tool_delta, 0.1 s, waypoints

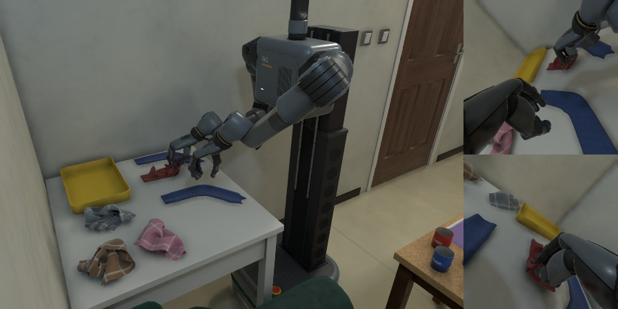R -218 652 1181, -22 97 -6, -95 -23 -22, 0, tips 17 42 121, 24 57 125, 6 59 126, -13 50 121. L -85 578 990, -1 100 -1, 98 1 -22, 28, tips 17 -24 123, 26 -69 125, 6 -69 125, -15 -70 121. Base. Camera 1477, 0 46 89, 100 0 0

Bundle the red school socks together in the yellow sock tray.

R502514487515501495500t505530483i498476489m500485493r500499500 L499500500500501499501t500500500i500500500m500500500r500500500 B500500500
